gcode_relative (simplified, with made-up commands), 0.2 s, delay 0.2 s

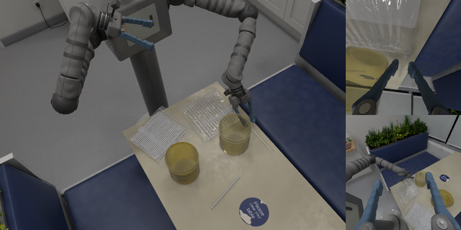R 346 -61 1320, 45 74 -50, 87 -48 6, 124. L 632 229 785, 59 -3 -81, 5 100 0, 28. Camera 1215 -394 2092, -53 21 -82, 53 84 -13

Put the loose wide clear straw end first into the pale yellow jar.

T2 G91 G1 X0.8 Y0.3 Z-5.2 A-0.5 B0.5 C0.0 S28.2
